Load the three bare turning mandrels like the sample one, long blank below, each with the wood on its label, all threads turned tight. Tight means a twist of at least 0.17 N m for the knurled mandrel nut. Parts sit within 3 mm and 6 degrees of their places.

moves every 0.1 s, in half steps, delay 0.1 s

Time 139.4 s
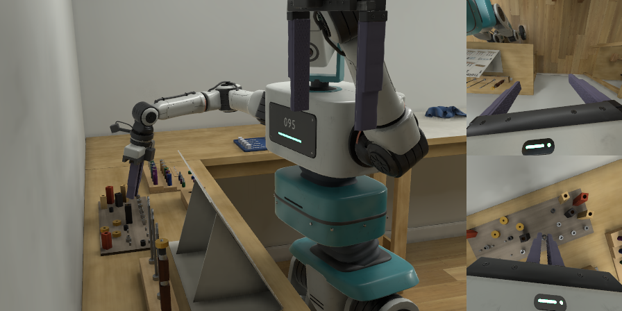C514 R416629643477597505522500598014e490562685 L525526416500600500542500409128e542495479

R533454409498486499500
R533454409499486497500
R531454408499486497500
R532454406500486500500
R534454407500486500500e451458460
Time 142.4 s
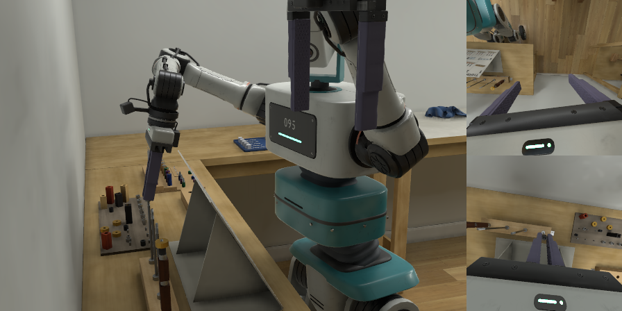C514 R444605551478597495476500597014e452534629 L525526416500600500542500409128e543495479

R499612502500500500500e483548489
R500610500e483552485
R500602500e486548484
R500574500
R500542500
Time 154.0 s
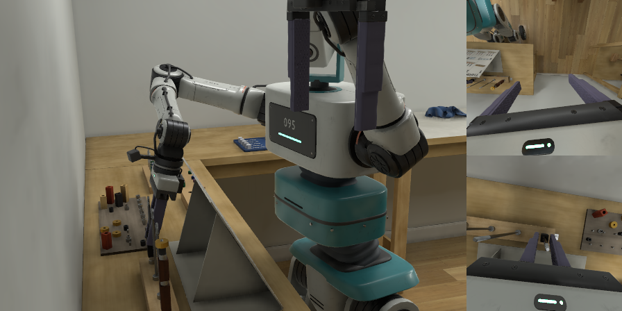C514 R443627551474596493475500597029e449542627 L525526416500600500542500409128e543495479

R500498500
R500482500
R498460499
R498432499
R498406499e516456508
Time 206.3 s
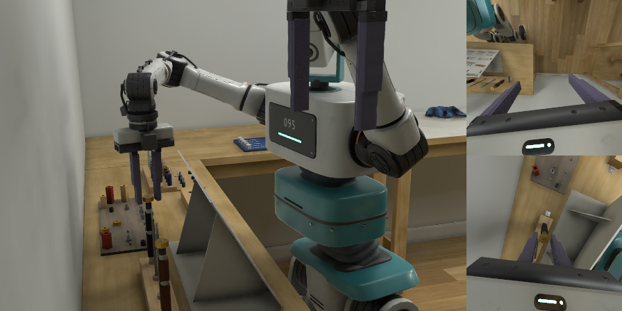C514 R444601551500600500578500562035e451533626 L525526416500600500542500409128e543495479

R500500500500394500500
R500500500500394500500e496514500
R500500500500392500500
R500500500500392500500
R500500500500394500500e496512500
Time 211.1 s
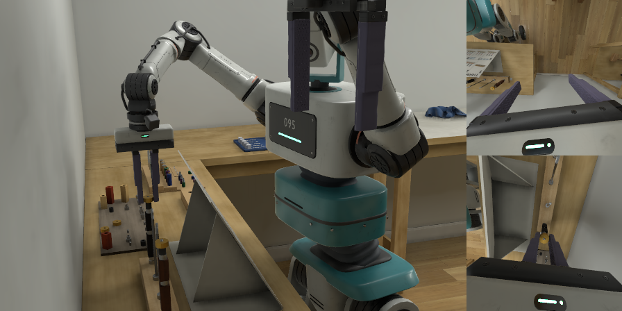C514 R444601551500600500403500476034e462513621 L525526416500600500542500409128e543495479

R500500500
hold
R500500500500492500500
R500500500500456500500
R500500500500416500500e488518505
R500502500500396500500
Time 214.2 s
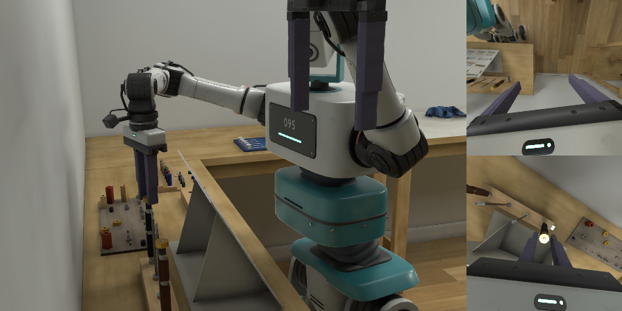C514 R444601551500600500427500568034e449541626 L525526416500600500542500409128e543495479

R500502500500434500500
R500500500500472500500e500498500
hold
hold
hold
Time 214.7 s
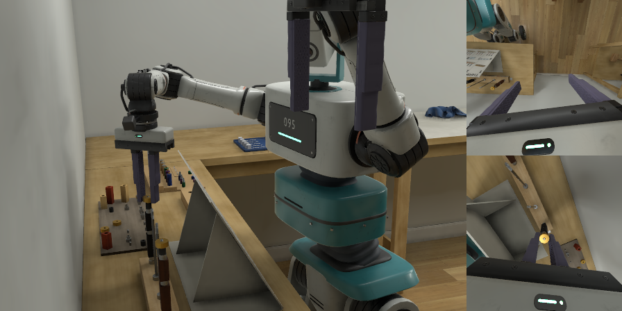C514 R444601551500600500406500533024e449542626 L525526416500600500542500409128e542495479

hold
hold
R500500500500544500500
R500500500500590500500e504490502
R500500500500608500500
R500500500500608500500e504486500
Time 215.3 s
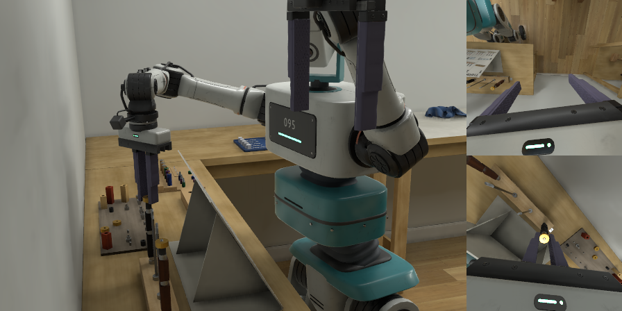C514 R444601551500600500436500577024e449540626 L525526416500600500542500409128e543495479

R500500500500608500500
R500500500500608500500e504484500
R500500500500608500500
R500500500500608500500
R500500500500608500500e505484503
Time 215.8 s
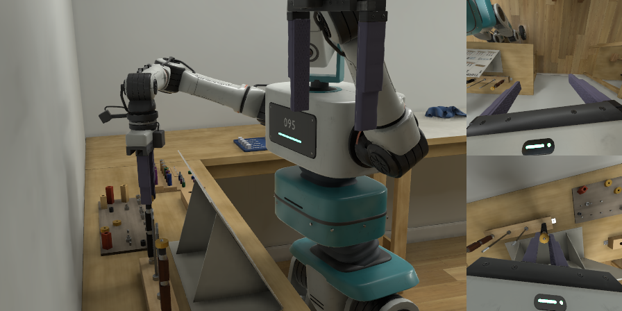C514 R444601551500600500532500595024e450537626 L525526416500600500542500409128e543495479

R500500500500608500500
R500500500500608500500e506482501
R500500500500608500500
R500500500500608500500e507482499
R500500500500608500500
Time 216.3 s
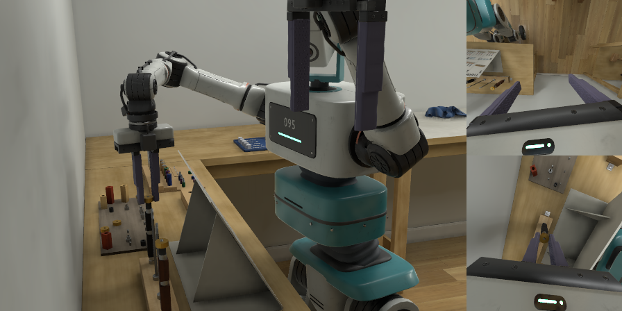C514 R444602551500600500597500523024e452532626 L525526416500600500542500409128e543495479

R500500500500608500500
R500500500500606500500e508480497
R500500500500606500500
R500500500500608500500
R500500500500608500500e511478496
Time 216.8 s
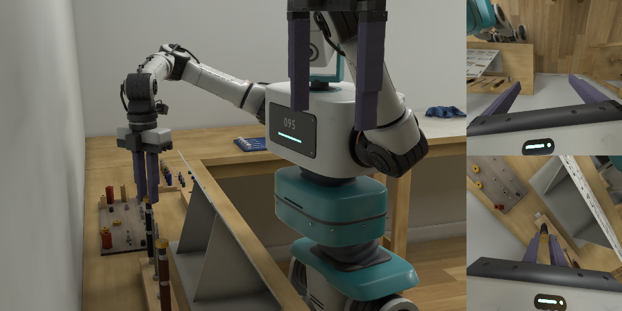C514 R444602551500600500571500429024e454528626 L525526416500600500542500409128e543495479

R500500500500608500500
R500500500500608500500
R500500500500608500500e513476493
R500500500500608500500
R500500500500608500500
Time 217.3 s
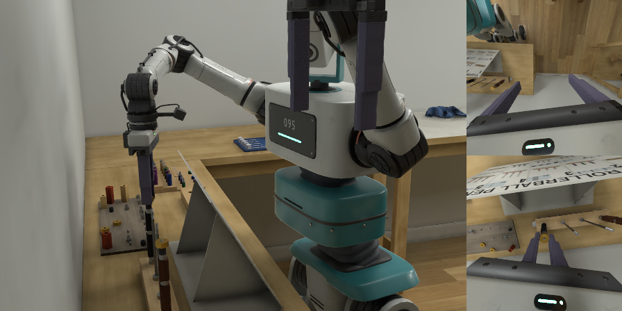C514 R444602551500600500477500403024e457521624 L525526416500600500542500409128e543495479

R500500500500608500500e513474491
R500500500500608500500
R500500500500608500500e517472488
R500500500500600500510
R500500500500562500500
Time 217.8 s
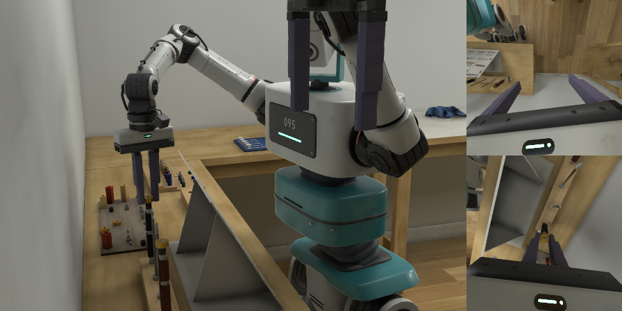C514 R444602551500600500406500467024e461514622 L525526416500600500542500409128e542495479

R500500500500522500500
hold
R500500500500492500500
R500500500500454500500
R500500500500414500500e487518507
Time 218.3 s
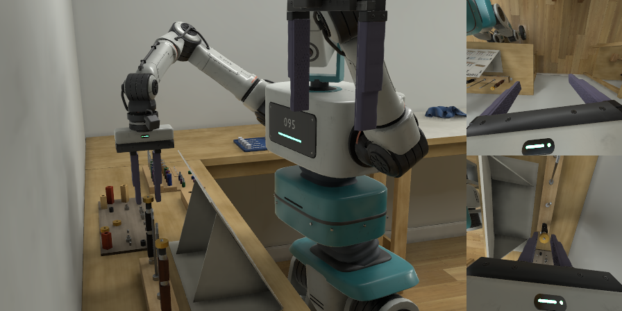C514 R444602551500600500407500462034e461515622 L525526416500600500542500409128e542495479

R500500500500396500500
R500500500500394500500
R500500500500394500500e487524507
R498500499500392500500
R500500500502392501500
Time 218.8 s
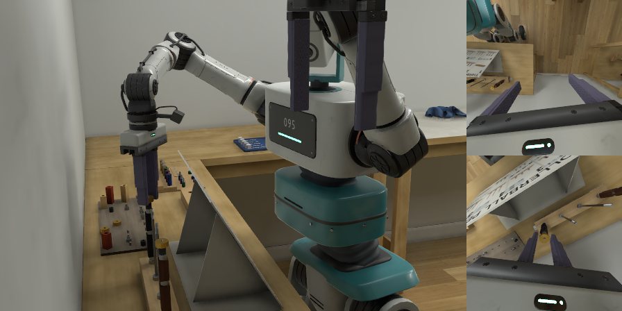C514 R444602551500600500481500402034e457522624 L525526416500600500542500409128e543495479

R499500502502394501500e489520504
R500500500500394500500
R500500500500392500500e491518504
R500502500500392500500
R500502500500394500500e491518500
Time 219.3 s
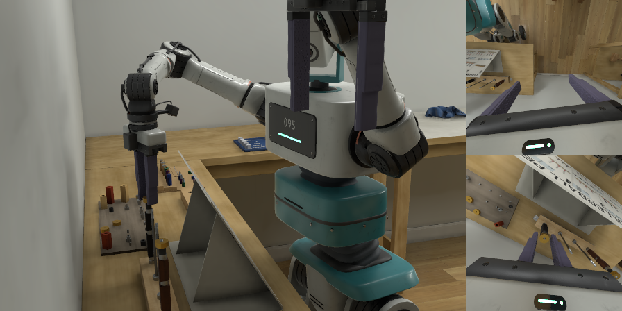C514 R444602551500600500574500432034e454528626 L525526416500600500542500409128e543495479

R500500500500394500500
R500498500500392500500
R500500500500392500500e494516499
R500502500502394501500
R501500498500394500500e496512500
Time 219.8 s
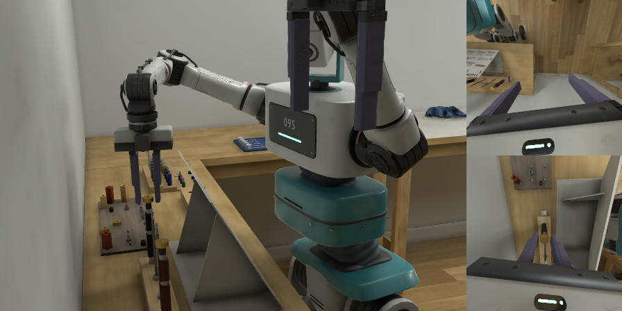C514 R444602551500600500597500526034e452533626 L525526416500600500542500409128e543495479

R500500500500392500500
R499500502500392500500
R500500500500392500500e496514500
R500500500500394500500
R500500500500394500500
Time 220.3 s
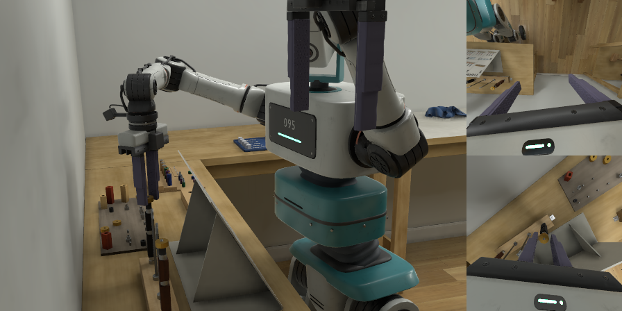C514 R444602551500600500529500596034e450537626 L525526416500600500542500409128e543495479

R500502500500392500500e496512500
R498500499500392500500
R500500500500394500500
R500500500500394500500e497510501
R500500500500392500500
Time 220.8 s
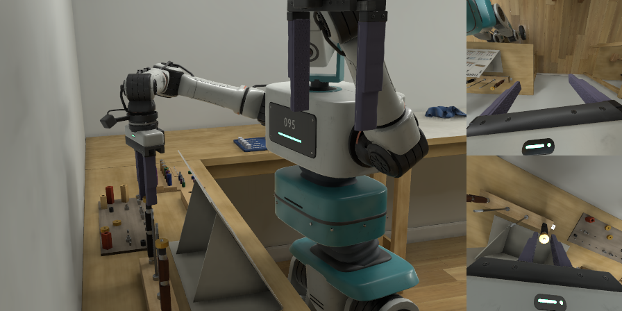C514 R444602551500600500434500575034e449540626 L525526416500600500542500409128e543495479

R500500500500400500466
R500500500500434500500
R500500500500472500500
hold
hold
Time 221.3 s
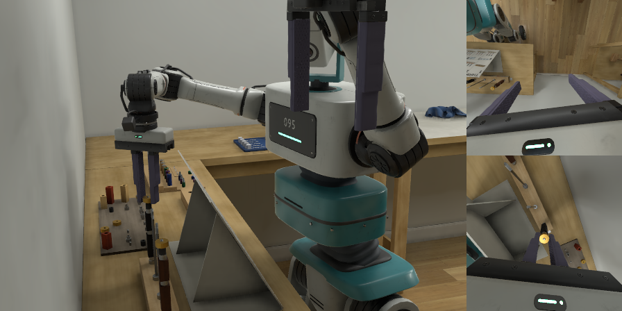C514 R444602551500600500406500533024e448543626 L525526416500600500542500409128e543495479

R500500500500500500500
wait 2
R500500500500546500500e504488502
R500500500500590500500
R500500500500606500500
R500500500500608500500e504484500
R500500500500608500500
